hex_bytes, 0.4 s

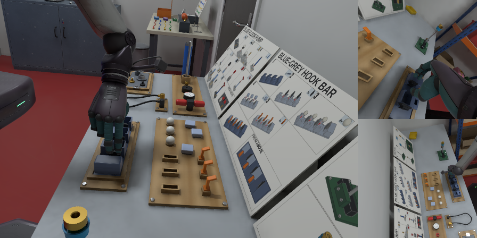R -108 359 533, 0 100 -2, 1 -2 -100, 30, tips 15 23 124, 24 68 125, 6 69 125, -10 42 59, -22 40 53. Camera 424, 5 47 88, 99 -10 0

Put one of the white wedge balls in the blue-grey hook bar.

9FC49F7A981F817501A3A8008008008008008008008008008017F883E7FF7F882F
